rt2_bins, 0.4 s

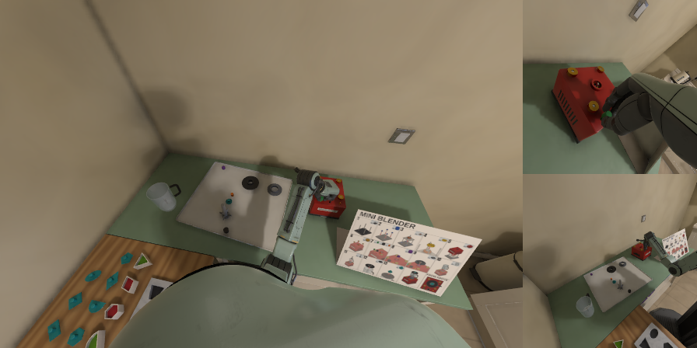R 372 -527 161, -1 -6 -100, -17 -98 6, 8, tips 20 43 148, 31 72 149, 8 70 150, -14 51 68. Base. Head -29 49. Camera 98 -37 893, 57 -31 -76, -48 -88 0

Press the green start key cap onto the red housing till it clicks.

0 128 128 122 128 128 128 255 128 128 128 128 128 128 128 128 128 128 128 128 128 128 128 128 128
